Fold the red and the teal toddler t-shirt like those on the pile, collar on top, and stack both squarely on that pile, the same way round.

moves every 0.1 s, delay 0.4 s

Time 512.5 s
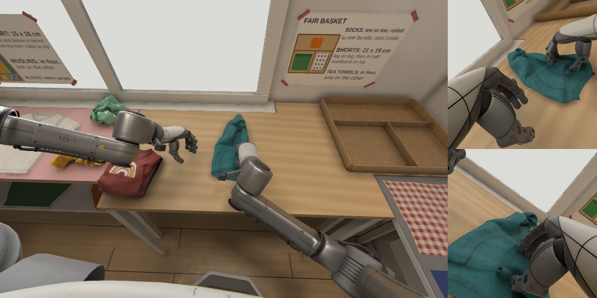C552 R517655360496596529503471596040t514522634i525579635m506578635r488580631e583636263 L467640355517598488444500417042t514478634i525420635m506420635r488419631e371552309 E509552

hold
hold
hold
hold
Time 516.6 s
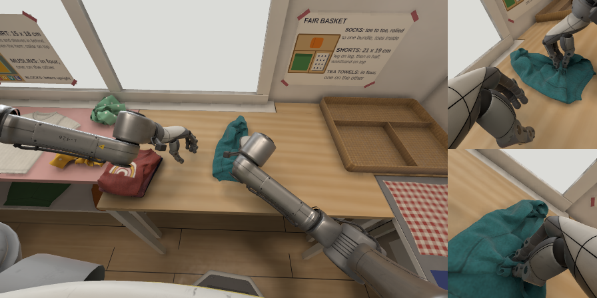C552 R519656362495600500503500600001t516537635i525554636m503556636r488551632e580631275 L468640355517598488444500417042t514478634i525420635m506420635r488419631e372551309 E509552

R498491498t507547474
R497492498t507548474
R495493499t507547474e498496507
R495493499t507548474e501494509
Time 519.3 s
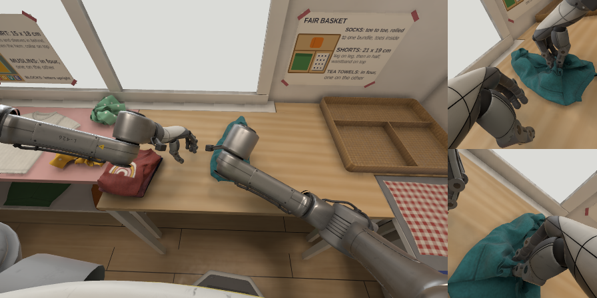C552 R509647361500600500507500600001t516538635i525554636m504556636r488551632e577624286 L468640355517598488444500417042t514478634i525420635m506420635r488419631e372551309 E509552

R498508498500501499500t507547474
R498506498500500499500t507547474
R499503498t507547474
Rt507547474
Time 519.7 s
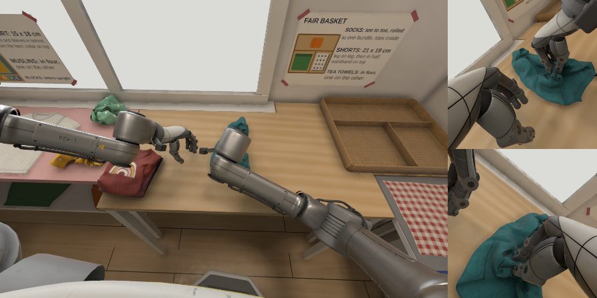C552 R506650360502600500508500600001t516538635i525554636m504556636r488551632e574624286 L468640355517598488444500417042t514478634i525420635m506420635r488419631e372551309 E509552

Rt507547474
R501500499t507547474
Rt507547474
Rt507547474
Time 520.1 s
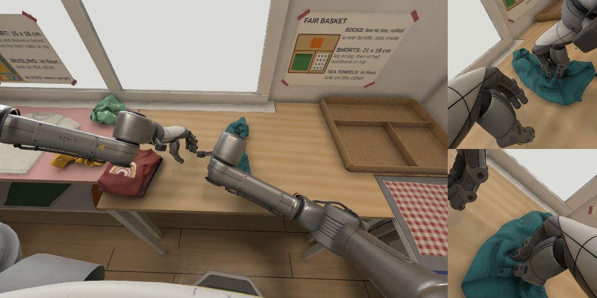C552 R505653360503600500508500600001t516538635i525554636m504556636r488551632e572625286 L468640355517598488444500417042t514478634i525420635m506420635r488419631e372551309 E509552

Rt507547474 Lt500501500m500499500
R501498498t505540480i494480490m502489493r500504500 Li500499500r500499500
Rt501515493i499503499m502505497r500516502
R501498498t498490499i500522501m502517499r500526501
R500498498t497481499i499524499m501520499r500525499
R500497498t496476501i498523498m501521500
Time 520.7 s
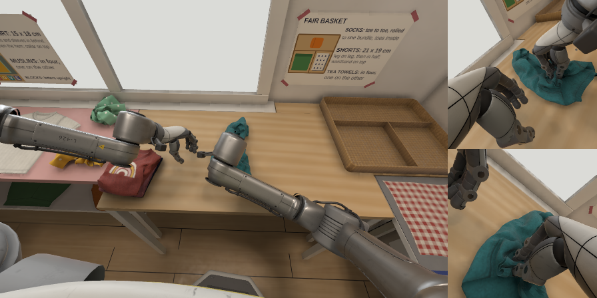C552 R505653359503600500508500600001t516538635i525554636m504556636r488551632e572625286 L468640355517598488444500417042t514478634i525420635m506420635r488419631e372551309 E509552

R500497498t498487500i499510498m500510500
R501498498t499497500i500502500m500503500
R501498497
hold
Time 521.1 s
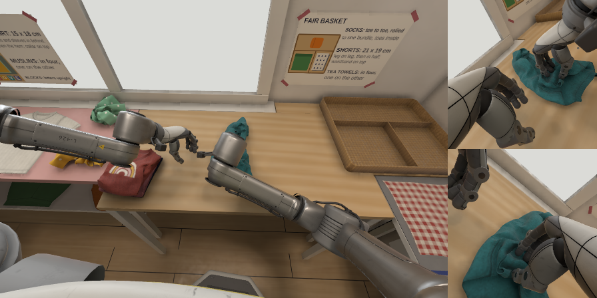C552 R505652359503600500508500600032t515527634i525576636m506575635r488578632e572625286 L468640355517598488444500417043t514479634i525419635m506419635r488419631e372551309 E509552

R500497498i500499500
R500497498
hold
R501496498
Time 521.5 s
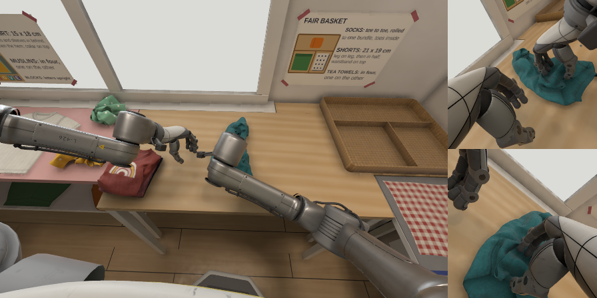C552 R505652358503600500508500600045t514520634i525581635m506581635r488581631e573625286 L468640355517598488444500417043t514479634i525419635m506419635r488419631e372551309 E509552

R501493498
R501490498500499501500 L502499498501499500500
R502488498 L504499498
R503487497500498502500e507495506 L505499498500499501500
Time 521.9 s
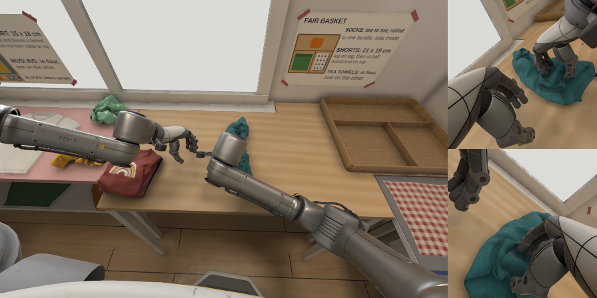C552 R505651358503600500508500600044t514520634i525581635m506581635r488581631e572625286 L468640355517598488444500417043t514479634i525419635m506419635r488419631e372551309 E509552

R503487496500498502500e512493508 L507499498500499501500
R506490495500497502500e513494504 L511499497501498502500
R509492493500496503500e515498498 L514499495502498502500
R514493490500494503500 L518500494502497502500
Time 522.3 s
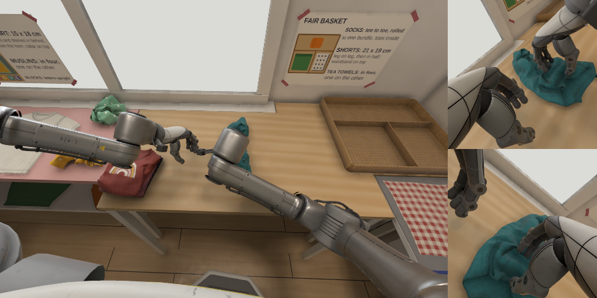C552 R505647358502600500507500600044t514520634i525581635m506581635r488581631e573625286 L469640355517598489445500416043t514479634i525419635m506419635r488419631e372552309 E509552

R519494487500494503500 L524501493502497503500
R521496486500494503500 L528501492502497503500
R522497487500494503500 L528501492502497503500
R519499488499494503500 L525502493501497503500e522512517
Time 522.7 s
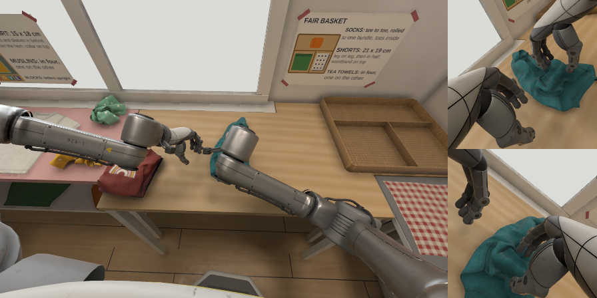C552 R508643355498600500501500600044t514520634i525581635m506581635r488581631e579623287 L473640353515598491447500415043t514479634i525419635m506419635r488419631e374554312 E509552

R515500489499495502500 L522503494501497502500e523510516
R512502491500496501500 L519504494501497502500
R510504492500496501500 L517504494501497502500
R508504493 L514503495501498501500
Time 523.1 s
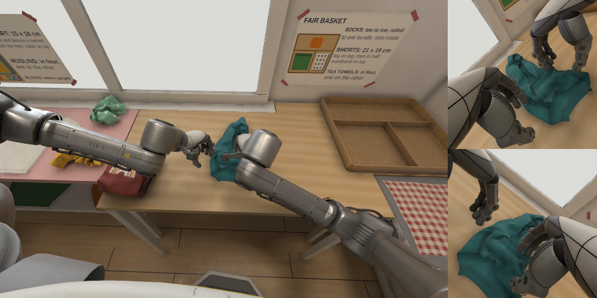C552 R516641350494600500492500600044t514520634i525581635m506581635r488581631e589624281 L484641351511599494452500412043t514479634i525419635m506419635r488419631e382561318 E509552

R506504495500498501500 L510502497501499501500
R503502497 L505501498
hold
hold
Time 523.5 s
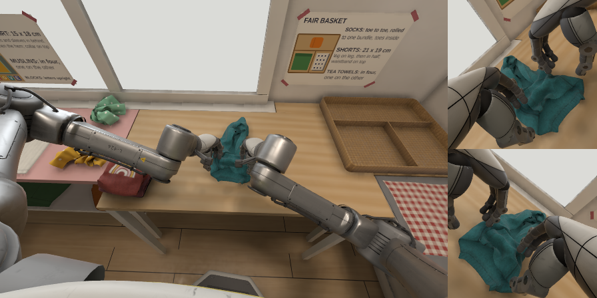C552 R521643347492600499486500599044t514520634i525581635m506581635r488581631e597624276 L492643349509599495456499410043t514479634i525419635m506419635r488419631e390566324 E509552

hold
hold
R501502499 L501502499
R502506500 L500506500
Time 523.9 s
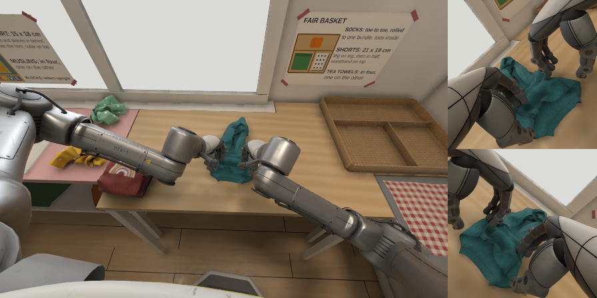C552 R522644346491600499484500599044t514520634i525581635m506581635r488581631e599624274 L494644349508600496456500410043t514479634i525419635m506419635r488419631e393568326 E509552

R502510501 L500510501
R502512501 L500512502
R502513501 L500512502
R503513501500500500500 L500512501
R502512500 L500512500e504507500
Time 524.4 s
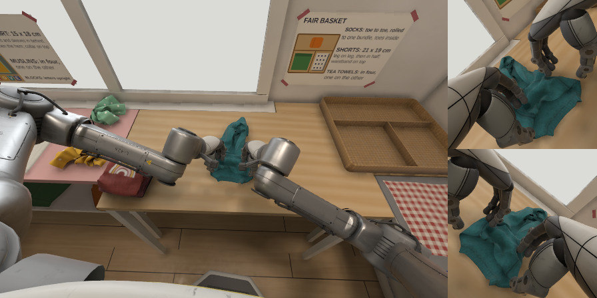C552 R522645346491600499484500599044t514520634i525581635m506581635r488581631e599625274 L494645349508600496456500410043t514479634i525419635m506419635r488419631e393569325 E509552

R501511500 L501511500e504506500
R501510500 L501509500e503507499
R501509500 L500509500e502507499
R500507500 L500508500e503505500
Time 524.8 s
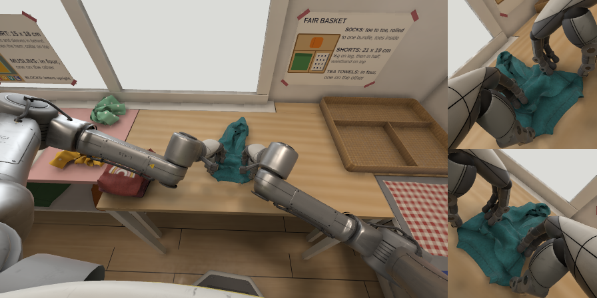C552 R523651347491600499484500599044t514520634i525581635m506581635r488581631e599626271 L494651350508600496456500410043t514479634i525419635m506419635r488419631e394573325 E509552

R500505500 L500506500
R500504499 L500504499
R500503499 L500504499
Lm500498501
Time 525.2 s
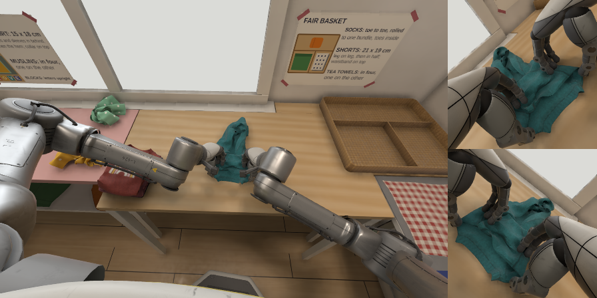C552 R523656348492600499484500599044t514520634i525581635m506581635r488581631e599627270 L494656351508600496456500410043t514479634i525420635m506420635r488419631e395576324 E509552

L500504499i500498501
Rm500500501
Li501497501m500497501
hold
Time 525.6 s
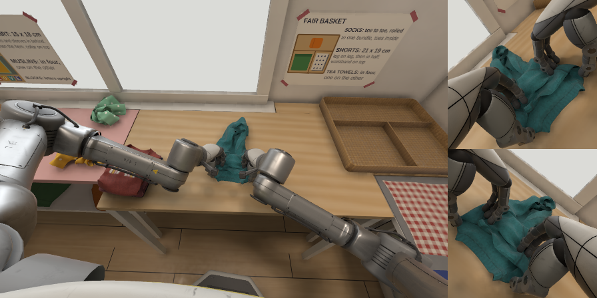C552 R523658348491600499484500599044t514520634i525581635m506581635r488581631e599627270 L494657351508600497456501410042t514479634i525421635m506421635r488419631e395577324 E509552

hold
Rm500499500r500499500 Lt500499500i500499501m500499501r500501500
Rt501504500i500496500m500496500r500496500 Lt501495500i500503501m500503501r500505500
R501502498m500495500r500495500 Li500504500m500504500
Rt501504500i500496500m500495500 L500504498t501495500i500505500m500505500r500505500
Rt501503500i500496500m500495500r500496500 Lt501496500i500506500m500505500r500505500
Rt500503500i500496500m500495500r500496500 Lt501496500m500504500r500505500
Rt500503500i500496500m500495500r500496500 Lt501496500i500501500m500505500r500505500
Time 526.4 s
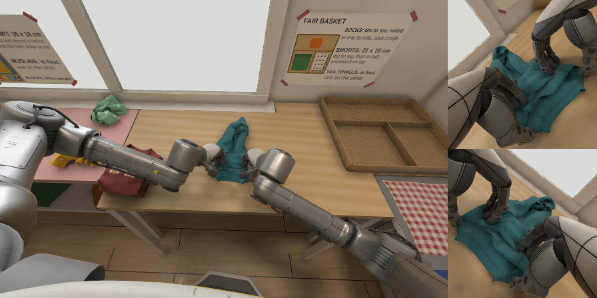C552 R523657348491600499484499599042t514521634i525580635m506579635r488580631e599627270 L494657352509600497456501410040t514478634i525422636m506422635r488420631e395577324 E509552

Rt500503500i500496500m500495500r500496500 Lt501496500m500505500r500505500
Rt500503500i500496500m500495500r500496500 Lt501496500r500505500
Rt501503500i500496500m500495500r500496500 Lt501496500m500505500r500505500
Rt501504500i500496500m500495500r500496500 Lt501496500m500505500r500506500
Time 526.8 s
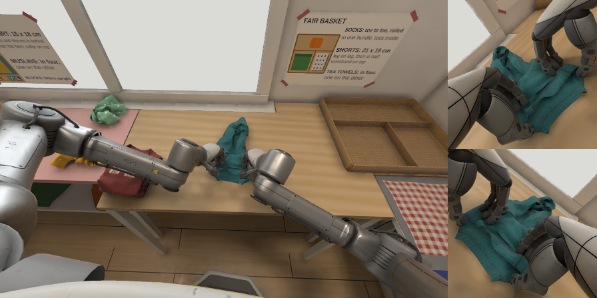C552 R523657348491600499484499599033t514526634i525576635m506573635r488574631e599627269 L494657352509600497456501410029t515472634i525425636m506428635r488427631e395577324 E509552

Ri500496500m500495500r500496500 Lt501496500m500505500r500506500
Rt501504500i500495500m500495500r500496500 Lt501496500m500505500r500506500
Rt501504500i500495500m500495500r500496500 Lt501496500m500505500r500506499
Ri500495500m500495500r500496500 Lt501496500m500505500r500506499
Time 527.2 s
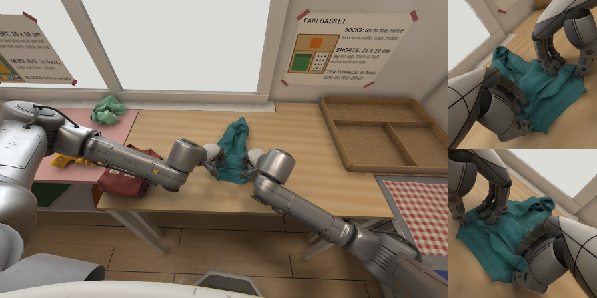C552 R523657348491600499484499599025t515529634i525572635m506568635r488569631e599627269 L494657352509600497456501410023t516467634i525424636m506433635r489433632e395577324 E509552

Rt501504500i500495500m500495500r500496500 Lt501496500m500505500r500506500
Rt501504500i499495500m500495500r500495500 Lt501496500m500506500r500505500
Ri499494500m500494500r500495500 Lt501496500m500506500r500505500
Rt501504500i499494499m500494499r500495500 Lt501496500m500506499r500504500
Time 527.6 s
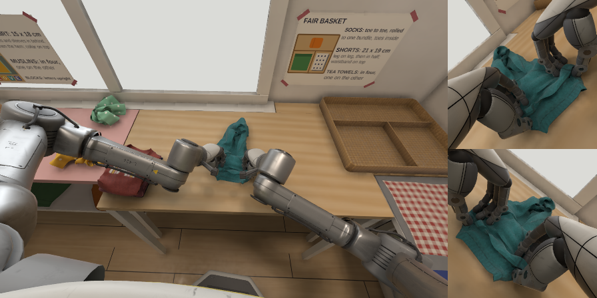C552 R523657348491600499484499599016t516533634i525567635m507563635r488564631e599627269 L494657352509600497456501410015t516463634i525424636m506439636r489440632e395577324 E509552

Rt501505500i500493499m500494499r500495500 Lt501496500
Rt501506500i500493499m500494499r500495500 Lt501494500m500503499
Rt501507500m500499500r500496500 Lt501493500
Rt500502499i499493499r500497500 Lt501493499r500498500
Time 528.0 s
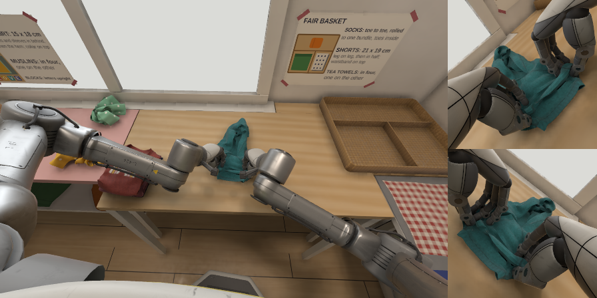C552 R523657348491600499484499599008t516536634i525562636m507558636r488559631e599627269 L494657352509600497456501410008t517458635i525424636m507444636r489446631e395577324 E509552

Rt502518495i498491497m499493497 Lt502483493i499509498m499509496r500494500
Rt504534486i495482492m499487495 Lt504467484i498519495m498514493r500495500
Rt507547475i494475487m498483492 Lt507455472i497526491m498519490
Rt507547474i496474486m498483491 Lt504466478m500513492
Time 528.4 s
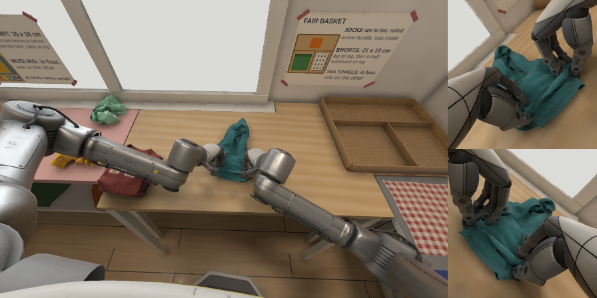C552 R523657348491600499484499599004t516536636i526558636m507556636r488553631e599627269 L494657352509600497456501410007t517457636i525424635m507444637r489449632e395577324 E509552

Rt507548474 L499503498t504467479m500505497
Rt507547474 Lt504467478
R501503498t507547474 Lt504468479
Rt507547474 L499503498t504468478
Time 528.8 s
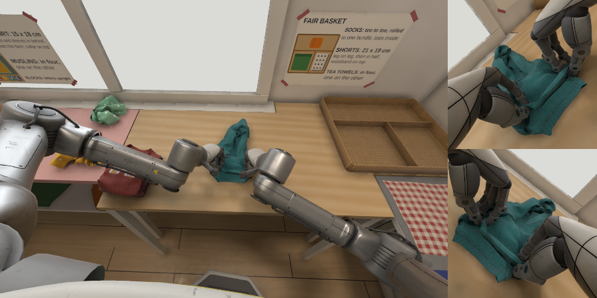C552 R523657348491600499484499599001t516538635i520555635m508555637r488551631e599627269 L494657351508600497456501410000t520444632i525430634m505456631r489444631e395577324 E509552

Rt507547474 L499503497t504468478
R501503498t507547474 Lt504468479
Rt507547474 Lt504468479
R501503497t507547474 Lt504468479
Rt507547474 L499503497t504468479
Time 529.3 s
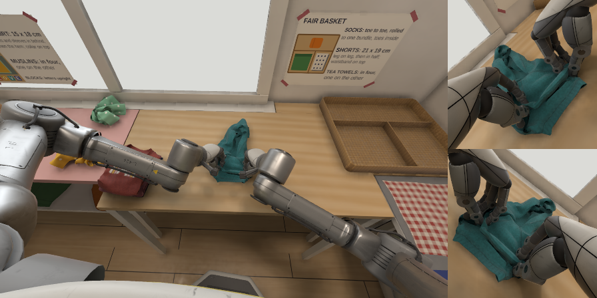C552 R523657348491600499484500599000t517539635i524554635m505555637r488551631e599627269 L494657351509600497456501410000t520444631i525430634m505460629r489444632e395577324 E509552

Rt507547474 Lt504468479
Rt507547474 L499503497t504468479
R501503497t507547474 L499503497t504468479
Rt507547474 L499503497t504468479
R501503497t507547474 L499503497t504468479
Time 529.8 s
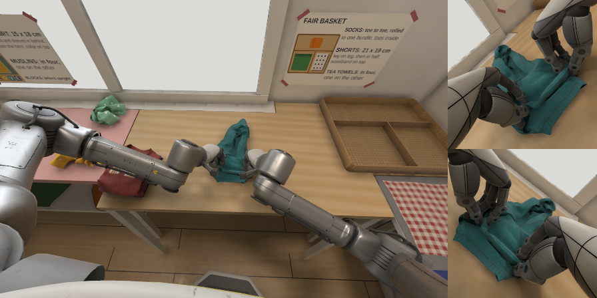C552 R523657347491600499484499599000t517539635i524554635m505555637r488551631e599627269 L494657351509600497456501410000t520443631i525429634m505460629r489444632e395577324 E509552

Rt507547474 Lt504468479
R501503497t507547474 L499503497t504468479
Rt507547474 Lt504468479
Rt507547474 Lt504468479
Rt507547474 Lt504468479
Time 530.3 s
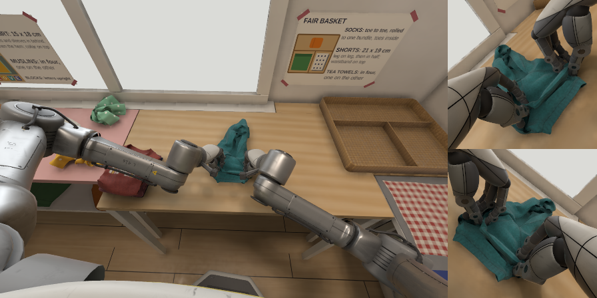C552 R523657347491600499484499599000t517539635i524554635m505555637r488551631e599628269 L493657350509600497456501410000t520443631i525429634m505460629r489444632e394577324 E509552

Rt507547474 Lt504468479
Rt507547474 Lt504468479
Rt507547474 Lt504468479
Rt507547474 Lt504468479m500501499
Rt507547474 L499502499t502479486i498517495m501494502r500496500
Rt507547474 L499501499t497506499i499504499m501477506r500490500
Rt507547474 L500499499t495526503i500492501m502466506r500478500
Rt507547474 L500498500t494533503i500490501m502465506r500484500
Rt507547474 L500498500t494534503i500488501m500480501r500489500
Rt507547474m500483491 L500497500t497516501i500492501m499488500r500494500
Rt507547474 L501496501t499505500i500495500m499493499
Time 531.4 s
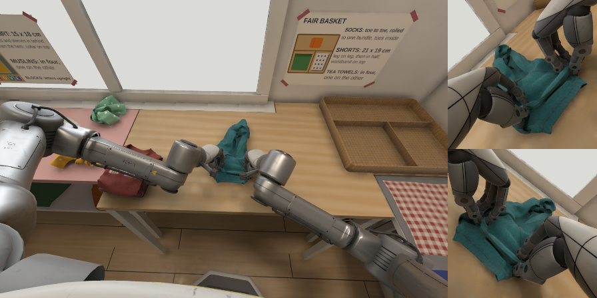C552 R523657347491600499484499599000t517539635i524554635m505555637r488551631e599628269 L493657350509600496456501410000t520444631i525429634m506454631r488440631e394577324 E509552

Rt507547474 L501496501i500497500m500497500
Rt507547474 L501496501i500499500m500501500
Rt507547474i494475487 L500495500i500502500
Rt507547474 L499494500501498500500i500503500
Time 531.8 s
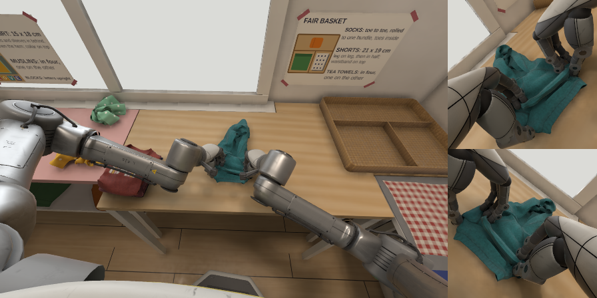C552 R523657347491600499484499599000t517539635i524554635m505555637r488551631e600628269 L493656350508600496456500410044t514480634i525418635m507421635r488422632e394576324 E509552

Rt507547474 L499492499502497500500i500503500
Rt507547474 L498491498503496500500
Rt507548474 L497491499505494499500i500501500
Rt507548474 L495495499505493499500
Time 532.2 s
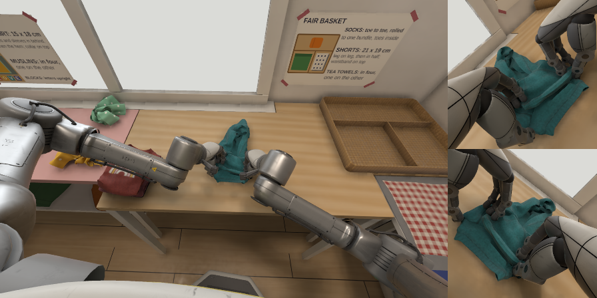C552 R523657347491600499484499599000t517539635i524554635m507555637r488551631e599628268 L493655351508600496456500410046t514479634i525416635m506419635r488419632e394575324 E509552

Rt507548474 L494501498505492499500
Rt507548474 L494506497505493499500e500512495
Rt507548473 L495510497504495499500
Rt507548473 L497511498502497500500
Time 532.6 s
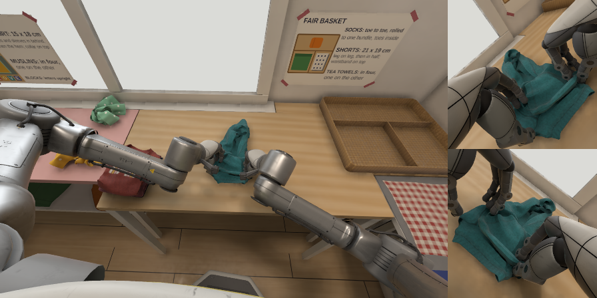C552 R523657347491600499484499599000t517539635i525553635m507555637r488551631e599628268 L492651351509600501462505407044t514479634i525419635m506419635r488419632e393576323 E509552

Rt507547473 L499510498501499500500
Rt507547474 L501508499
Rt507548474 L501507500
Rt507548474 L500505500
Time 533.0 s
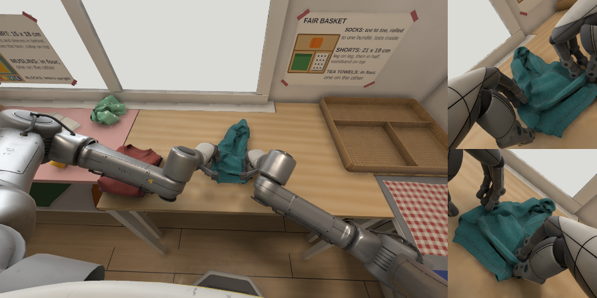C552 R523657347491600499484499599000t517539635i525553635m507555637r488551631e599628269 L490653351510599509472511405044t514479634i525419635m506419635r488419632e392581321 E509552

Rt507548473 L500503499
Rt507548473 L500502499
Rt507548473
Rt507548474
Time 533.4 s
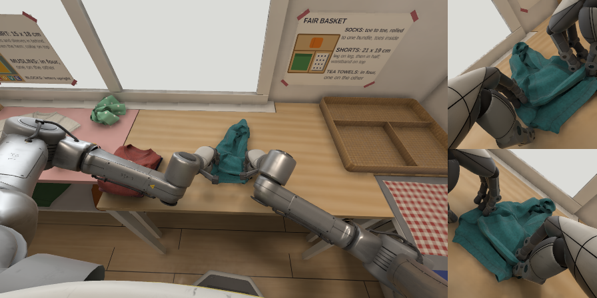C552 R523657347491600499484499599000t517539635i525553635m507555637r488551631e600628269 L490657351510599510473512405044t514479634i525419635m506419635r488419632e393584319 E509552

Rt507548474
Rt507548474
Rt507548473
Rt507548473
Rt507548473 Lt500500501
Rt507548473
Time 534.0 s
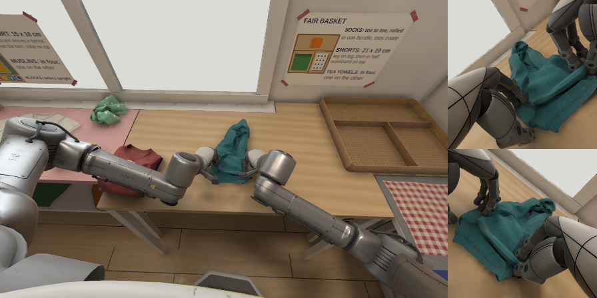C552 R523657347491600499484499599000t517539635i525553635m507555637r488551631e600628269 L490657351510599509473512405044t514479634i525419635m506419635r488419632e393584320 E509552

Rt507548473
Rt507548473
Rt507548473 Lt500501500
Rt507548473
Rt507548473
Rt507548473
Rt507548473
Rt507548473
Rt507548473
Rt507548473 Lt500498500i500502500m500501500r500502500
Rt507548473 L501503500499500501500t501495500i500505500m500505500r500506500
Rt507548473 L502503500497501501500
Rt507548473 L503503500496501501500t501495500i500505500m500505500r500506500
Rt507548473 L503502500496501501500t501495500i500505500m500505500r500506500
Rt507548473 L503502500t501495500i500505500r500506500
Rt507548473 Lt501495500i500505500m500504500r500506500
Rt507548473 Lt501495500i500505500m500504501r500506500
